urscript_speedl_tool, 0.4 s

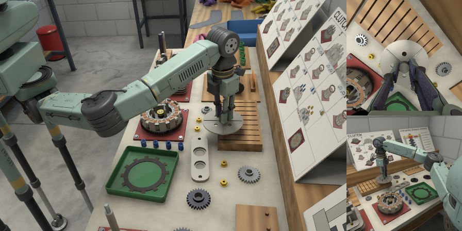R 106 583 743, 1 100 0, 59 -1 -81, 24. Base. Camera 691, -6 61 79, 100 9 0

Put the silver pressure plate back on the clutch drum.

speedl(in_tool([-0.101, -0.187, -0.057, 0.00, 0.00, 0.00]), a=5)
rq_move(255)
set_base([0.000, 0.000, 0.000])
